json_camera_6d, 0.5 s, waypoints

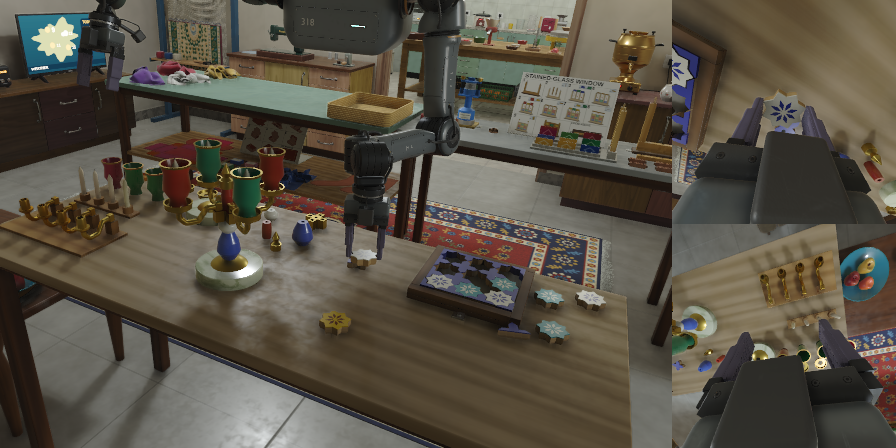R -561 -332 1229, -18 97 14, -86 -23 45, 94. L 62 60 1149, -4 93 36, -99 -9 11, 57. Base. Camera 605, 6 -91 -42
{"right": {"position": [-0.561, -0.332, 1.229], "rotation": [-0.470, 0.040, -0.882, -0.863, -0.230, 0.450], "gripper": 0.094}, "left": {"position": [0.062, 0.060, 1.149], "rotation": [-0.132, 0.353, -0.926, -0.990, -0.086, 0.108], "gripper": 0.057}, "base": [0.000, 0.000, 0.000]}

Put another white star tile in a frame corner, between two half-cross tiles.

{"right": {"position": [-0.561, -0.333, 1.230], "rotation": [-0.470, 0.040, -0.882, -0.863, -0.231, 0.449], "gripper": 0.094}, "left": {"position": [0.229, 0.047, 1.200], "rotation": [-0.072, 0.394, -0.916, -0.997, -0.058, 0.053], "gripper": 0.052}, "base": [0.000, 0.000, 0.000]}
